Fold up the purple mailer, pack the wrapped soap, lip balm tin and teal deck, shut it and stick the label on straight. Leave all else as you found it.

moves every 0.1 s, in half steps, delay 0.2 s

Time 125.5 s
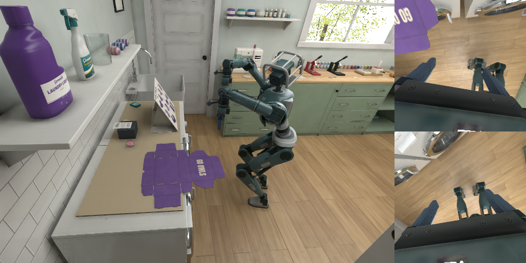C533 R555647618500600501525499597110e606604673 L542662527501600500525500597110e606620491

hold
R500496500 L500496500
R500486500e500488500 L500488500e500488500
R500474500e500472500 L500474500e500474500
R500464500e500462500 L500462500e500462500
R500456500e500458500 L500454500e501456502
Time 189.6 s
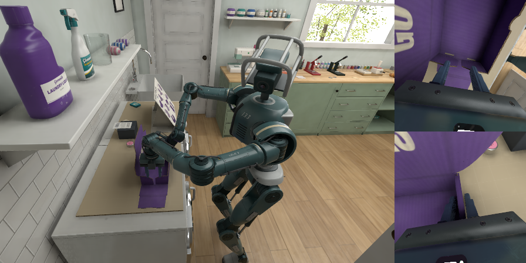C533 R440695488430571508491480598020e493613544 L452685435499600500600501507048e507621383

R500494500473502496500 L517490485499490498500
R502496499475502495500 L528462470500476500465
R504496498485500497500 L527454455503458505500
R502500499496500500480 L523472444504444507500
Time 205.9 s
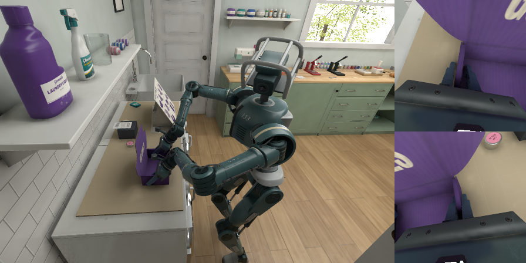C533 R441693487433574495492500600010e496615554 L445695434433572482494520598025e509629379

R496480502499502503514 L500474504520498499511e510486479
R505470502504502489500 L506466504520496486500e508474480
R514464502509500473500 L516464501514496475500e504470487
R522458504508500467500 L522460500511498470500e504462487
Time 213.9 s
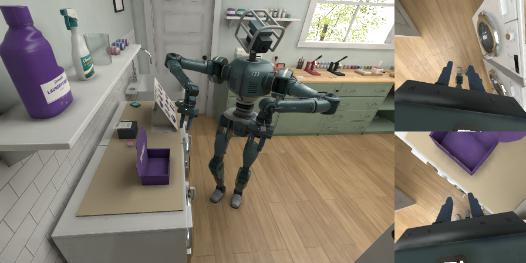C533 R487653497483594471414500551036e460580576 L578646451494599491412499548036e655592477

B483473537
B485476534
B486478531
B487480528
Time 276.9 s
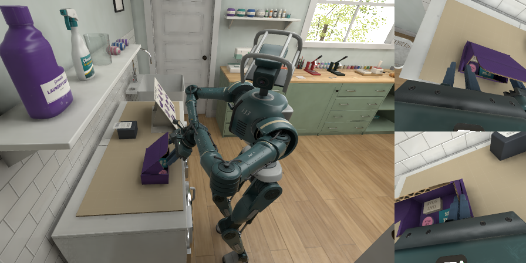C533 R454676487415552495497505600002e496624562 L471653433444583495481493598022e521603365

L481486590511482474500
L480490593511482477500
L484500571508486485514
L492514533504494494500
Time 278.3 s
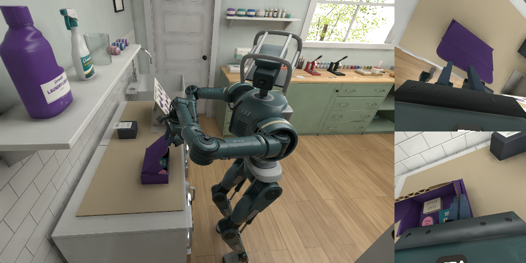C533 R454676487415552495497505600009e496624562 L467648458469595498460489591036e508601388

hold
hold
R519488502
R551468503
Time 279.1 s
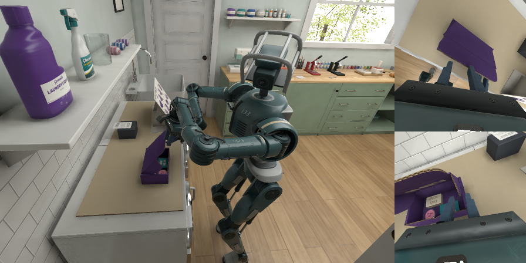C533 R461669494420560495495502600034e500619570 L467648458469595498461489591036e508601388

R447496536489472456532
R442496523484470459500 L500502500
R440498506480468461500
R441502485477468464500
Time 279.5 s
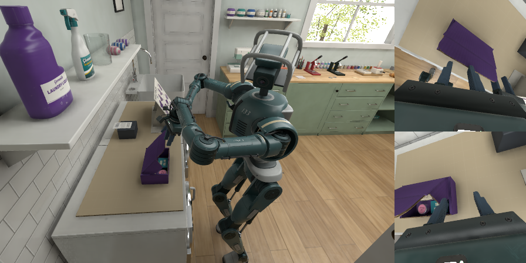C533 R450669503447581476477513596070e510610584 L467648458469595498460489591036e508601388

R439504464476468465500
R440510448475466468500
R445510440474468471500
R454510445477474476500
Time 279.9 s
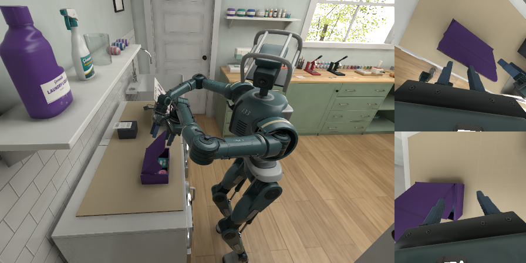C533 R436670496479585452462538584075e502613574 L467648458469595498460489591036e508601388

R460510448478476480500
R475514434484484486500
R496522412492492493500
R508526402e482512433
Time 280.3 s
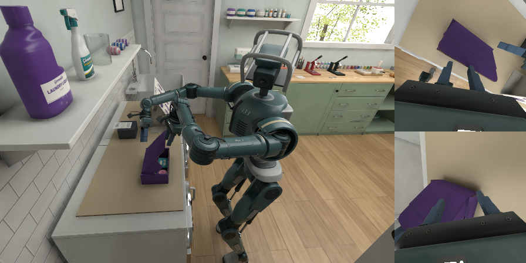C533 R429673483503577437456558569075e493621554 L467648458469595498461489591036e508601388

R513526402500500500500e487506439
R520520434
R528518475
R521510501
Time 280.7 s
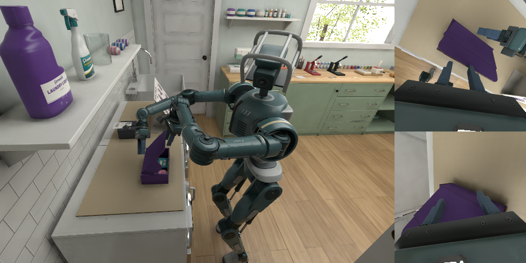C533 R432678463505577436455559567075e490624541 L467648458469595498461489591036e508601388

R509504504
hold
hold
L504512500
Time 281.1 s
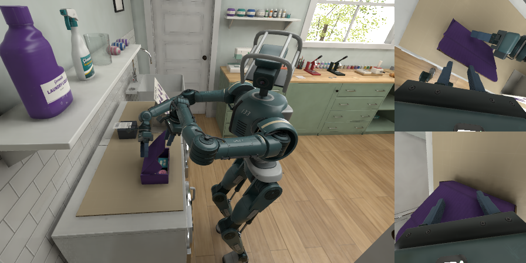C533 R435679463505577436456559567075e491624544 L467648458469595498460489591036e508601388

L509524500
L509530500
L506534499
L504544498
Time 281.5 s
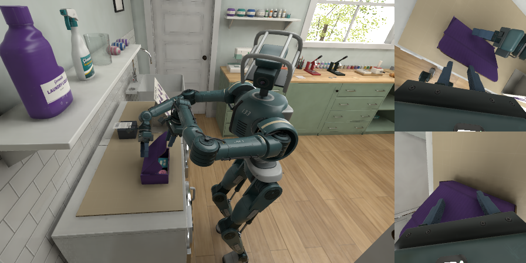C533 R435679463504577436455559567076e491625544 L469651458469595498461489591035e508602387

L499552498e498516501
L492560497
L490560498
R500502500 L497554499
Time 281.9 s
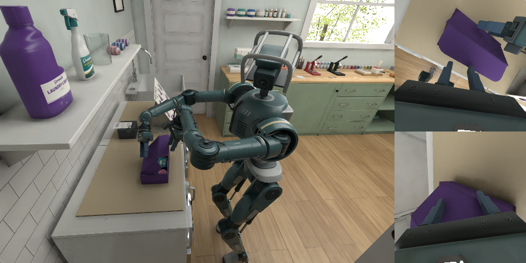C533 R434679463504576436455559567075e491625545 L471660458469595498461489591036e508606387

R500504500 L502548499
R502506499500498500500 L500540500
R503508501500494504500 L496534500
R504508503499492507500 L492528497
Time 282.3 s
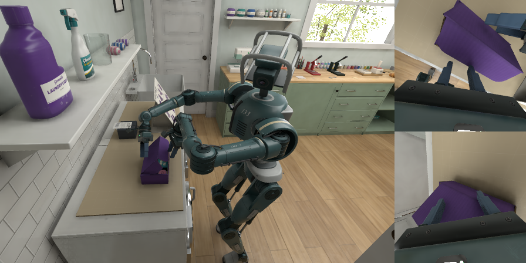C533 R435680463505577436455559567075e491625544 L471670458469595498461489591036e508611387

R504506503499490507500 L490524498
R504506503499490507500 L487518497
R504506503500490509500 L486514498
R504504503500490509500 L484512499
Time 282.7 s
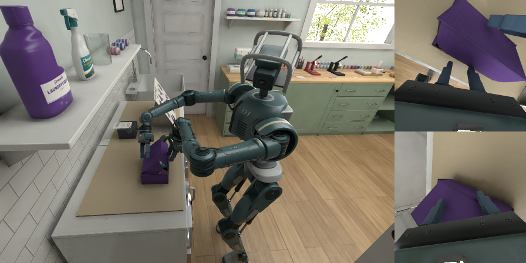C533 R436681463505576436447556563075e491626545 L469675458469595498461489591036e508614387

R505506502500490509500 L484510499
R505516502501490506500 L493512499
R505526502503492505500 L502516499
R507532501502494504500 L504516500
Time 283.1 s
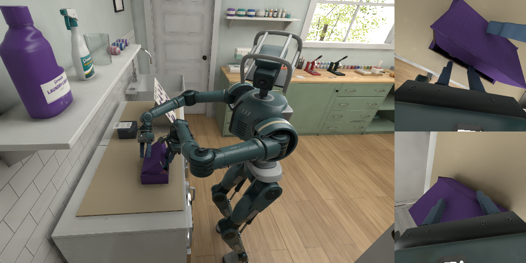C533 R435681464504576435439553559075e491627546 L467677458470595498461490591036e507616388

R510534502 L504516500
R510538502 L504516500e500500500
R509538500 L504514500
R507534501 L500508500
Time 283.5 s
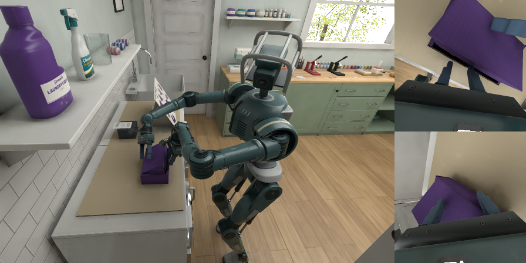C533 R436684464504575434438554557076e492629546 L469682458470595498461490592036e507617388

R505532502 L497504499
hold
hold
hold
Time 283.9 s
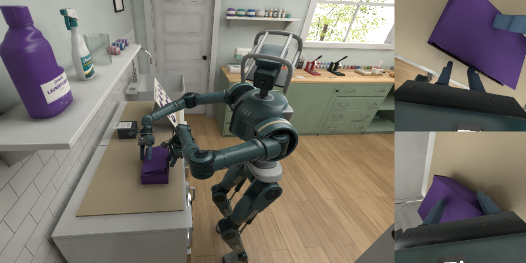C533 R436686464505574433438554556077e492630546 L470684458470595498461490592036e507618388

hold
L514476502500500500500
L530452507500504500500
L519436511498508496500
L492432511496512493500
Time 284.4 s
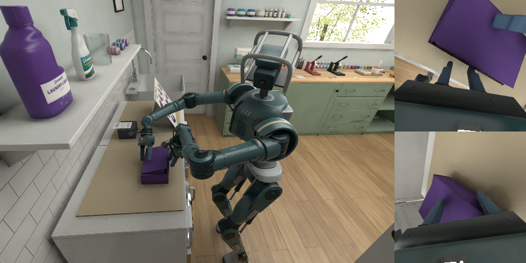C533 R437688464505575434438554557076e492631545 L473680458470595498461490592036e508616387

L460454509497516490500
L438486507496516488500
L442522505497512490500
L457546504499508494500e491518527
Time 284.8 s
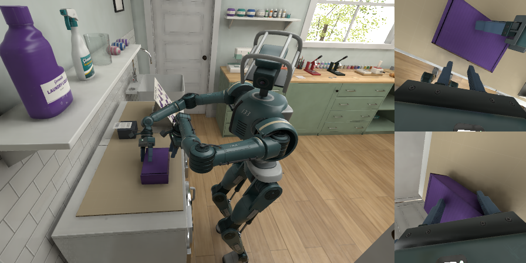C533 R436688464505576435437553557076e492631545 L468669460476597498470494595036e506611391

R497494499504502498500 L479544502499506498500
R493480499504506495500 L494528501
R490466498502506495500e495474496 L500522500
R491464500499506494500 L502522499
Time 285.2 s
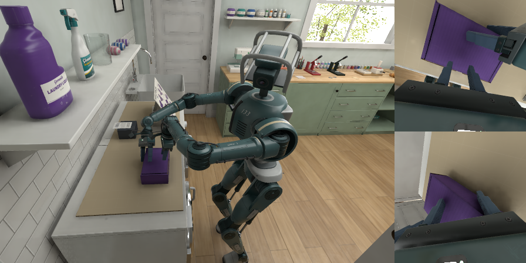C533 R436687464505577436439553558075e492629545 L461676461480598498476497597036e505615395

R488464508500510491500 L502522499
R485464519501514488500 L500520500
R486460525501516488500 L500520500
R488464524501514488500 L500520500
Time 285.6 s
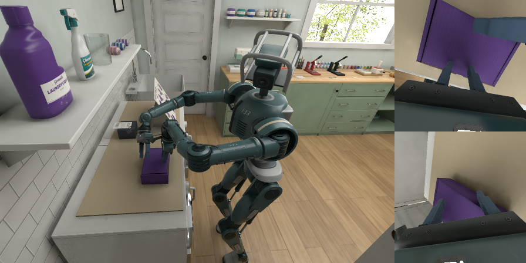C533 R434679465505577436446556563075e491624545 L461681461479598498476497597036e505617395

R491478513501508493500 L500514500
hold
hold
hold
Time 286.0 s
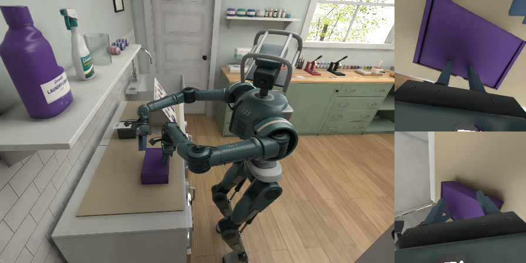C533 R431673469505577436456559567075e491622546 L461683461479598498476497597036e505618395

R510470533502502499460 L501466493
R522442565506508499460e520456579 L503430480500502500500
R538448584515520499460 L503430453498506501500
R555472586521528498465 L504458424497512499500
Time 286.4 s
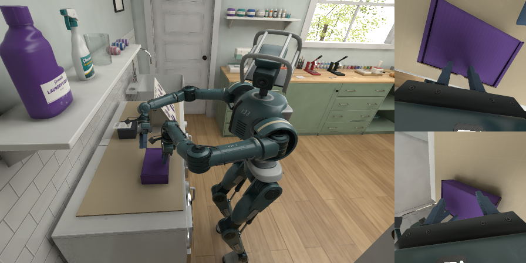C533 R433667476503578437458558570063e493617555 L461676459479598498477497597036e506614393

R560484586526532498500 L500478408497514499500
R562484587526534498500 L500488403497514499500
R562482592526534498500 L503490404497514499500e542484429
R562482592528534497500 L506490405498512496500
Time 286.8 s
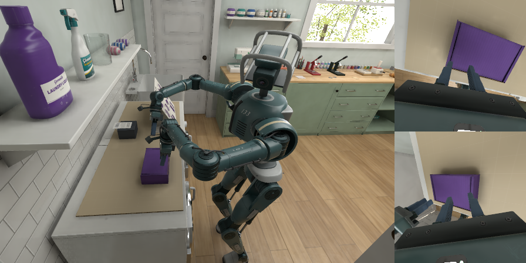C533 R446661495490588454477543587028e504607576 L461670440479598498486499599036e512612377

R561484590528534497500 L509490403498506492500
R561484590526534498500e559476551 L516492404499502489500
R562482592525534496500 L519490405501500488500
R563480594527534495500 L518490412501500488500
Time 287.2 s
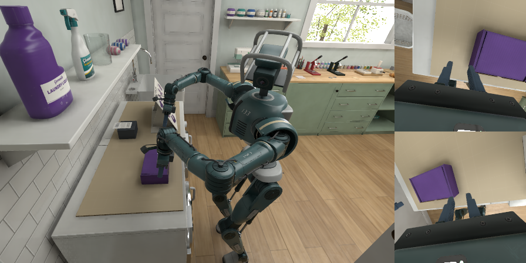C533 R459657516481595476502525597028e517601589 L464667418484599499492500600036e523610363

R563480594528534497500 L510494445
R561480594528534497500
R561480594528536497500
R560482586526532498500
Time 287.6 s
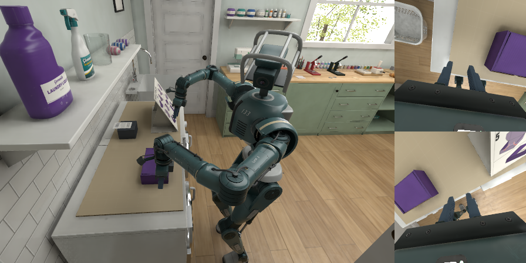C533 R474652536479598500527506596028e530601597 L466666406489599500492499600036e529610357

R538488553517520498500
R512494519
hold
hold
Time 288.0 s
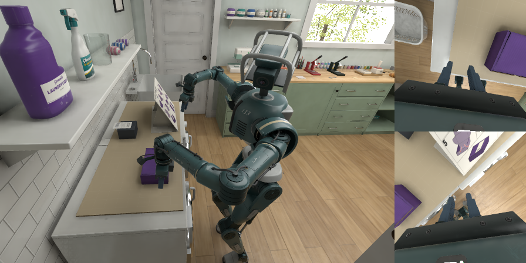C533 R482649548481597515542494590028e536603601 L466666406489599499492500600036e529610357

hold
B500499504
B499499512
B499499520
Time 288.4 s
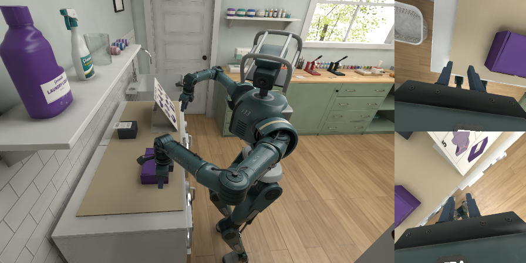C533 R481649548481597515542494591028e536603601 L467666406489599499492500600036e529610357

B499498528
B498497535
L500500500 B498497543
B498496549
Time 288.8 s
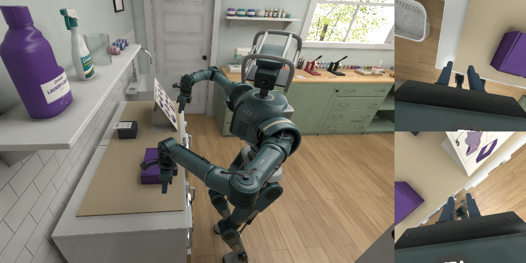C533 R476649540480597514534494594028e526603597 L473666397489599498484500599036e540610354

B497496556
B497495561
B497495566
B497494570
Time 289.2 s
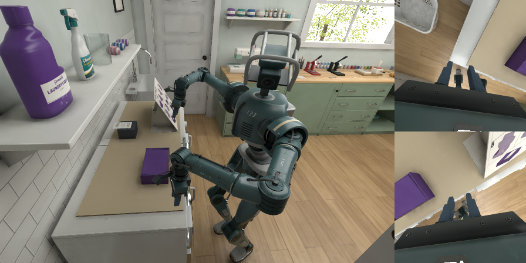C533 R467649522478597510518494598028e507603587 L489666381490599497467500594036e562610350

B497494574
B496494577
B496494579
B497494580
